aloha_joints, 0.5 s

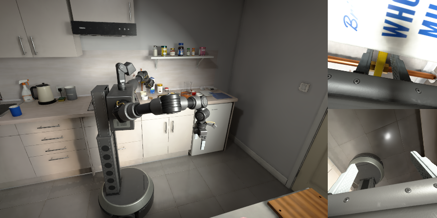R joints 120 40 -127 88 -75 24 134, 564 -386 997, 0 0 -100, 0 -100 0, 110. L joints -54 117 -23 59 -45 -40 -69, 265 1026 1071, -14 99 0, -1 0 -100, 36. Torso joints 696. Base. Camera 202 -1219 1618, 13 91 -40, 99 -14 1
[-0.947, 2.046, -0.397, 1.036, -0.785, -0.699, -1.204, 0.33, 2.099, 0.690, -2.211, 1.533, -1.303, 0.410, 2.339, 1.00, 0.696, 0.000, 0.000, 0.000]

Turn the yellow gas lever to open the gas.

[-0.945, 2.047, -0.399, 1.038, -0.788, -0.699, -1.203, 0.00, 2.099, 0.691, -2.211, 1.534, -1.303, 0.410, 2.339, 1.00, 0.697, 0.000, 0.000, 0.000]
